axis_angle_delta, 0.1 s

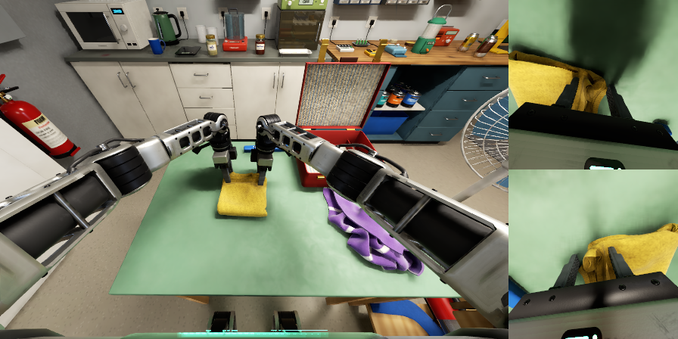R 525 -24 23, -17 10 -98, -98 -4 17, 54. L 536 97 23, -18 -10 -98, 98 -3 -18, 52. Base. Head 0 49. Camera 118 0 525, 66 0 -75, 0 -100 0

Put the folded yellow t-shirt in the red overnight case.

right position: 0.0 0.0 -0.1
left position: 0.0 0.0 -0.1
base: 0.0 0.0 0.0
